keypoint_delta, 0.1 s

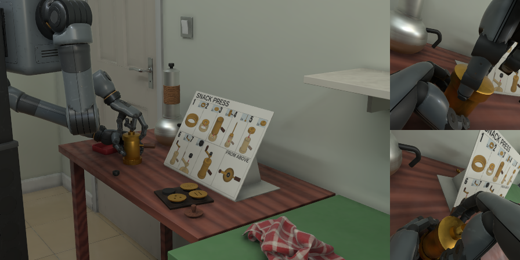R -231 509 1793, 0 100 0, 98 0 -20, 60, tips 14 8 124, 27 83 125, 6 84 125, -14 43 56. L -233 574 1794, 53 47 -70, -80 0 -60, 50, tips 17 -13 124, 26 -78 125, 6 -80 125, -14 -42 56. Base. Camera 616, 0 27 96, 100 0 0

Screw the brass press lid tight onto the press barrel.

R499500499496500502504501499t500499500i500501500m500501500r500500500 L499500500515500510490500493t506457488i499523495m499521494r500501500 B500500500
